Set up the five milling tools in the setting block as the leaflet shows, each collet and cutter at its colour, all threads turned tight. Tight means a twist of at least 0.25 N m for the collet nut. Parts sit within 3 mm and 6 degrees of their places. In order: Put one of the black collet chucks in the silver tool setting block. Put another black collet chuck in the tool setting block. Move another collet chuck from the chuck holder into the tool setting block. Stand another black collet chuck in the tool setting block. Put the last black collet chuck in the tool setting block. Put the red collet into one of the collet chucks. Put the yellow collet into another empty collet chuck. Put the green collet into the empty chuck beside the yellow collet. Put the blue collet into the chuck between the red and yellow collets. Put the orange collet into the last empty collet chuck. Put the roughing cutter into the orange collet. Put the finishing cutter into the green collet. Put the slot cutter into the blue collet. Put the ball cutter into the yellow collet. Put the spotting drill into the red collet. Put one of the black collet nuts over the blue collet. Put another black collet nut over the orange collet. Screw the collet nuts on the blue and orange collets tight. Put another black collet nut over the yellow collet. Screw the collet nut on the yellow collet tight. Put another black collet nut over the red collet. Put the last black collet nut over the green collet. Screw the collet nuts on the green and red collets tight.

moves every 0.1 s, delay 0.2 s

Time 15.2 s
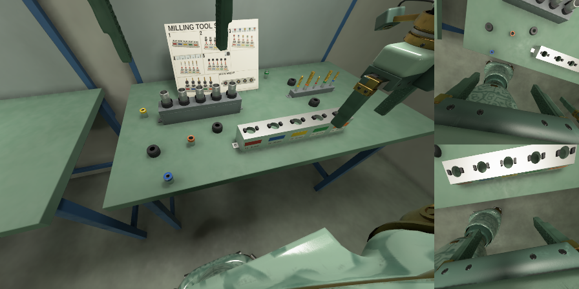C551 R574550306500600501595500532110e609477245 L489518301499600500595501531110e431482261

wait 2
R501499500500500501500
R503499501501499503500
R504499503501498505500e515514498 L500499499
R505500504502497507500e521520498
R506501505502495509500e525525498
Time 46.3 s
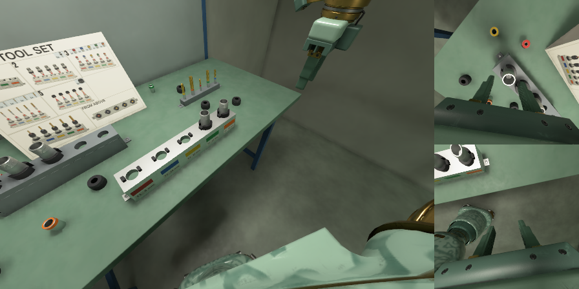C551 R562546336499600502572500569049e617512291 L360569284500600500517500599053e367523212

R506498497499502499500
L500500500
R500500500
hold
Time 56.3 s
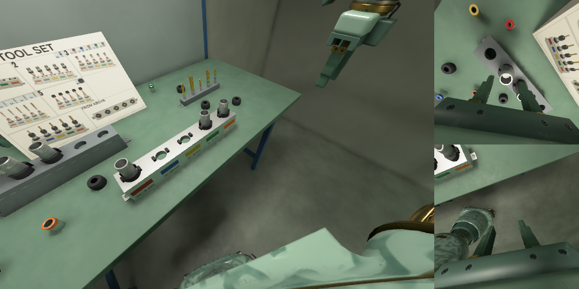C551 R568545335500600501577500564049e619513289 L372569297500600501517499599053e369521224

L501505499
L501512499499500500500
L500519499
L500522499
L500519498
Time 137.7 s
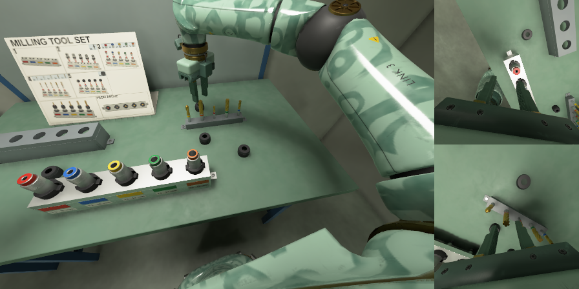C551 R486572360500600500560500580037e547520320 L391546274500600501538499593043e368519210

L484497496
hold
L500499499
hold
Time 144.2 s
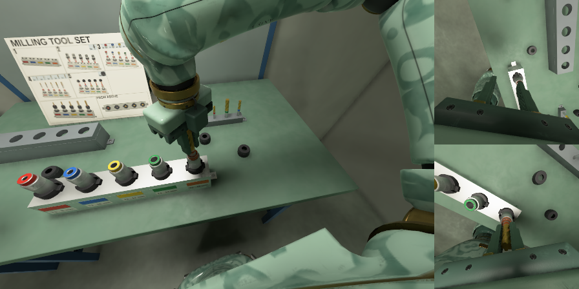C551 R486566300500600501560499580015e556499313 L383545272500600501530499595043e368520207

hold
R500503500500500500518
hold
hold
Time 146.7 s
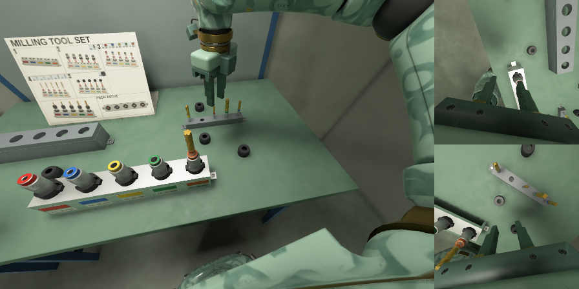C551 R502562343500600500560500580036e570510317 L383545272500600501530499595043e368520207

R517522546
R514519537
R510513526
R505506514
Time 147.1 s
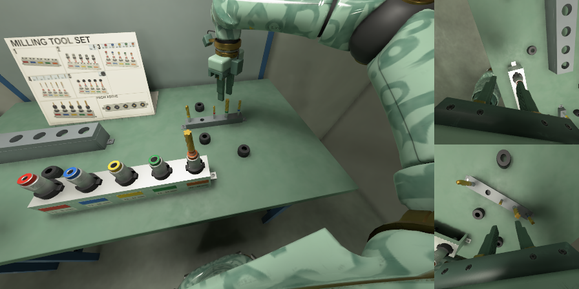C551 R509571361500600500560500580036e569519320 L383545272500600501530499595043e368519206

hold
R500500500
hold
hold
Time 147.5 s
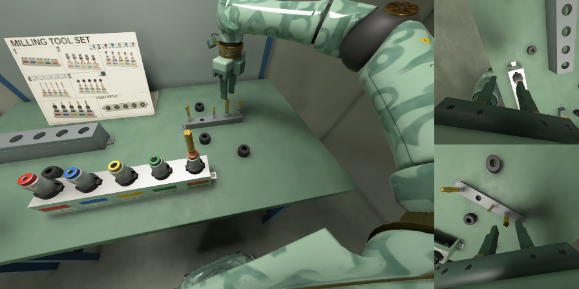C551 R510573365500600501560500580036e568520321 L383545272500600501530499595043e368519207

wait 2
R500508499
R500518498
R501526498
R501528499
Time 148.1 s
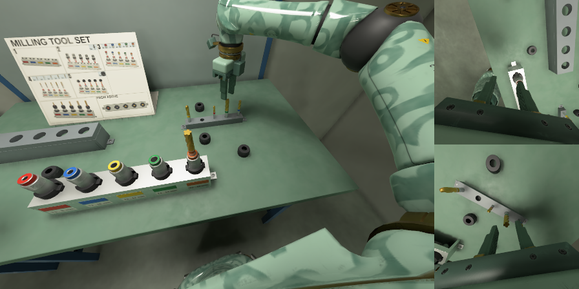C551 R510576365500600501560499580036e569523321 L383545272500600501530499595043e368520207

R501526500
R500521499
R500512499
hold
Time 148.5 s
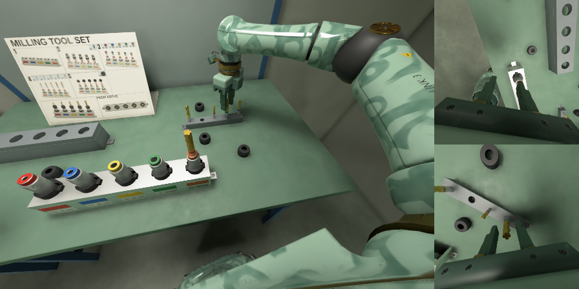C551 R511587365500600501560499580036e569528322 L383545272500600501530499595043e368519207

hold
R500499500500500500464
hold
hold
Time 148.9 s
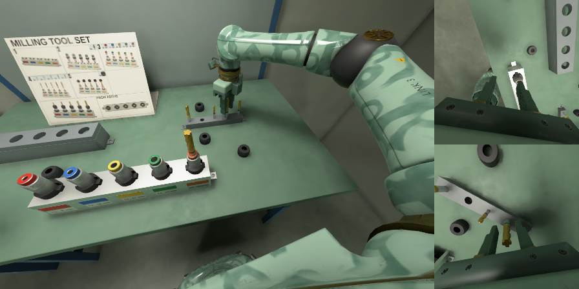C551 R510589365500600501560499580036e569529322 L383545272500600501530499595043e368519207

hold
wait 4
R501489499
R500478498
R495466491
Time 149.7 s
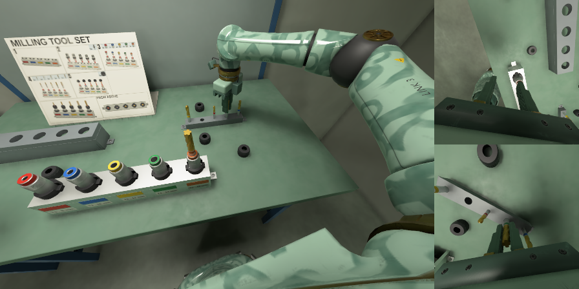C551 R510589365500600501560499580013e569528322 L383545272500600501530499595043e368520207

R488461482
R480466471
R475476461
R473481457
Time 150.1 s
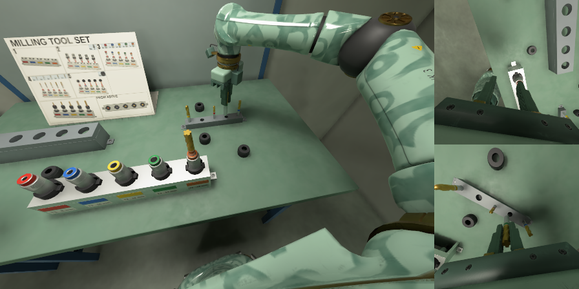C551 R507575360500600501560499580013e569520321 L383545272500600501530499595043e368519207

R472481456
R471480456
R472481456
R472481456
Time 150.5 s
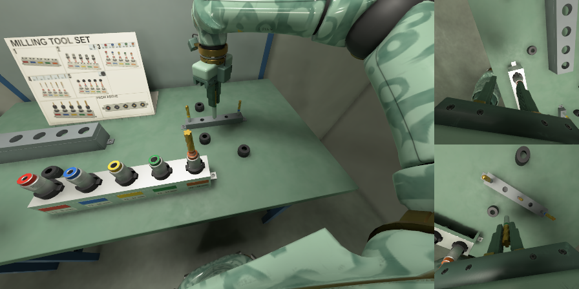C551 R495567342500600502560499580013e563512319 L383545272500600501530499595043e368519207

R472481456
R472481456
R472481457
R472481457
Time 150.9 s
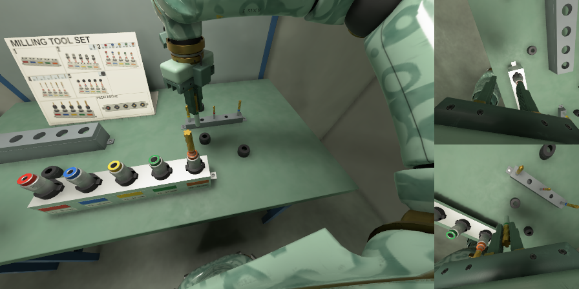C551 R483559324500600501560499580013e554503315 L383545272500600501530499595043e368519207

R472481457
R472482457
R474487460
R482500472
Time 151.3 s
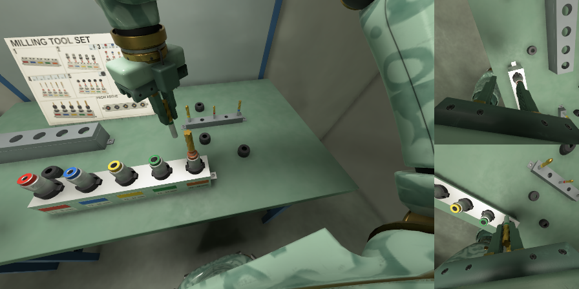C551 R471552306500600501560499580013e542495308 L383545272500600501530499595043e368519207

R491512484
R497511494
hold
hold
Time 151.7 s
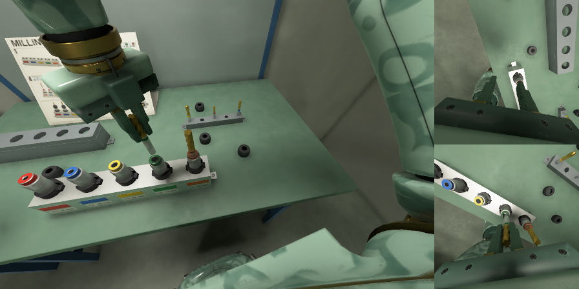C551 R464553295500600501560499580013e536494306 L383545272500600501530499595043e368519207

R501499500
hold
hold
hold
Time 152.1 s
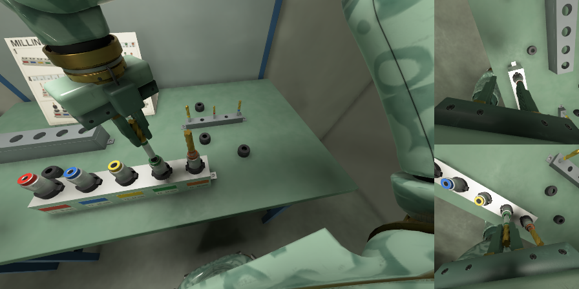C551 R464553295500600501560499580013e536494306 L383545272500600501530499595043e368519207

R500504499
R500508499
R500510499
R500510499
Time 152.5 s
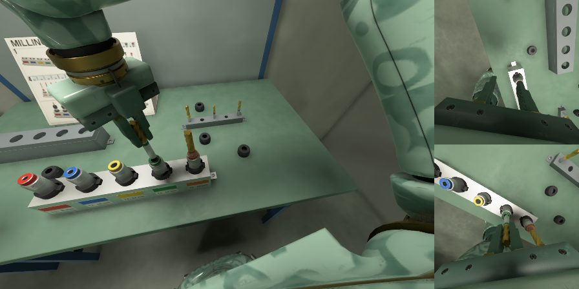C551 R464555295500600501560499580013e536495307 L383545272500600501530499595043e368519207

R500514499e500505503
R500518500e498506503
R501519500
R501516500
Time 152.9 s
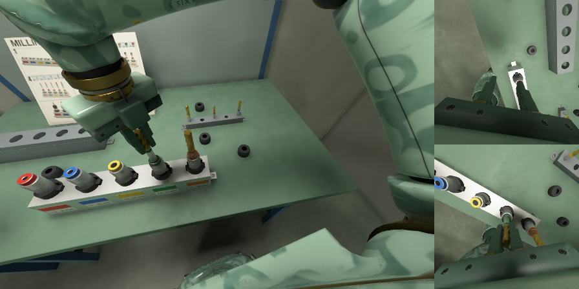C551 R464561295500600501560499580013e535497308 L383545272500600501530499595043e368519207

R501509499
hold
R500501499
hold
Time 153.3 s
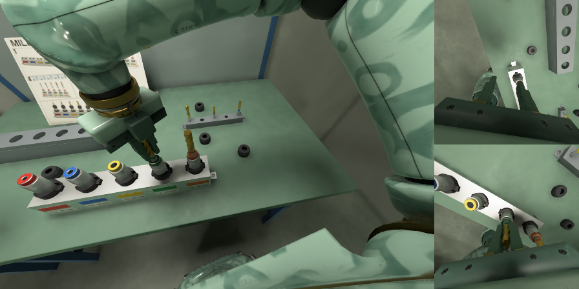C551 R464566295499600501560499580013e534499309 L383545272500600501530499595043e368519207

hold
R501501500499500500518
hold
R500501499
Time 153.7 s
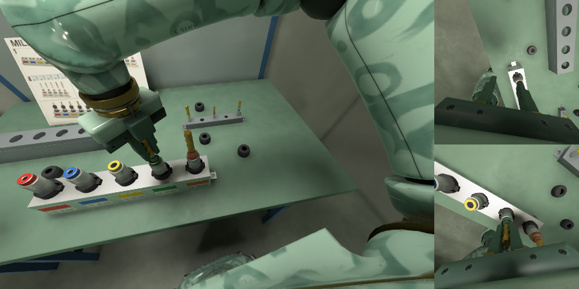C551 R464566295500600501560499580019e534500309 L383545272500600501530499595043e368519207

hold
hold
hold
R501489500
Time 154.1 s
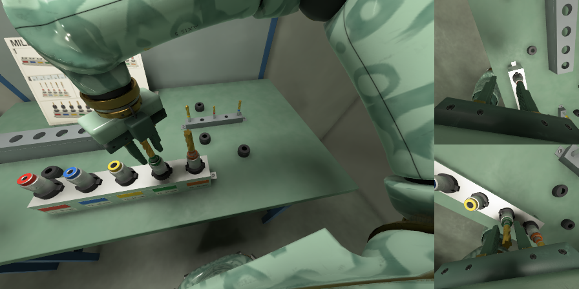C551 R464566295500600500560500580031e534500309 L383545272500600501530499595043e368519207

R501477500
R501463500
R503454501
R513454505
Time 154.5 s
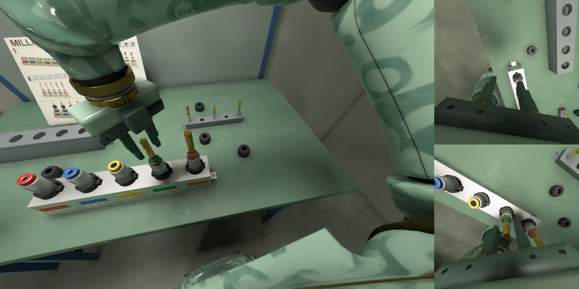C551 R464557295500600500560500580031e536495307 L383545272500600501530499595043e368519207

R526464510500502500500
R538484515500503500500
R546503518500503500500
R549513518500503499500
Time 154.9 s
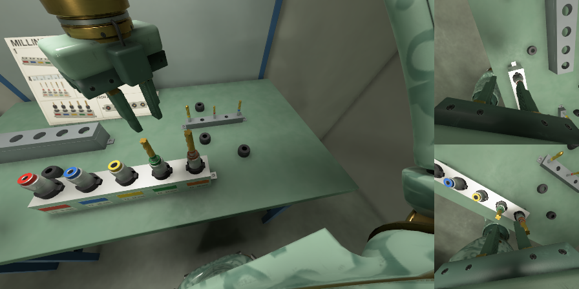C551 R474543299499600501561500579031e547489305 L383545272500600501530499595043e368520207

R550517518500503499500
R549518518500503499500
R549518518500504500500
R549518518500504499500
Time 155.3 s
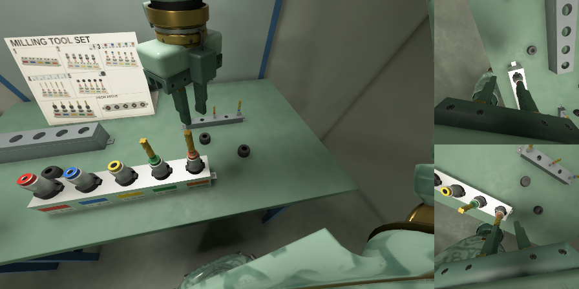C551 R494549307499600501565500576031e567493309 L383545272500600501530499595043e368519207

R549518518500503499500
R549518518500503499500
R549518518500503499500
R549519518500503499500
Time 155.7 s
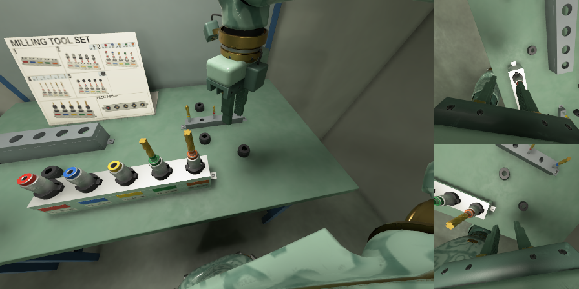C551 R515556315499600501568500573031e588502309 L383545272500600501530499595043e368519207

R549518518500503499500
R549518517500504499500
R549518518500504499500
R549519518500503499500
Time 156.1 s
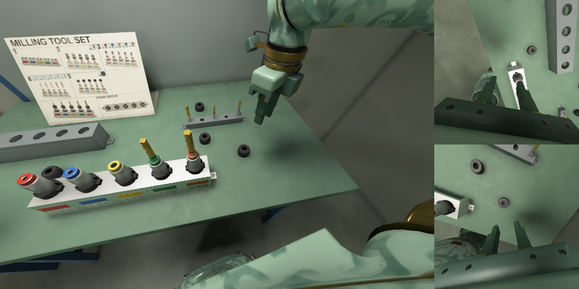C551 R535564322499600501572500569031e605512303 L383545272500600501530499595043e368519207

R549519518500503500500
R549518518500503500500
R547517517500503499500
R537514513500503499500
